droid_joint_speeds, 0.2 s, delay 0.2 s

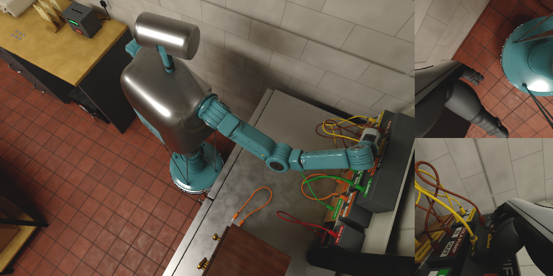R joints 27 63 48 71 60 -91 -67, 360 -736 1362, 37 -38 -85, 91 33 25, 14, tips 18 27 106, 17 68 108, 6 44 70. L joints 5 6 -33 26 17 -39 25, 93 230 657, -75 -4 -66, -65 -16 75, 96, tips 15 12 123, 21 -106 124, 4 -106 125. Torso joints 525. Base. Camera -298 -560 2282, 25 30 -92, 70 -71 -5

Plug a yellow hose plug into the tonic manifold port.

[-0.01, 0.15, -0.38, 0.30, -0.17, -0.10, 0.40, 0.85, 0.000, 0.000, 0.000, 0.000, 0.000, 0.000, 0.000, 0.000, 0.000, 0.00, 0.00, 0.00, -0.01, 0.00, 0.00, 0.00, 0.00, 0.000, 0.000, 0.000, 0.000, 0.000, 0.000, 0.000, 0.000, 0.000, 0.000, 0.000, 0.000, 0.00]
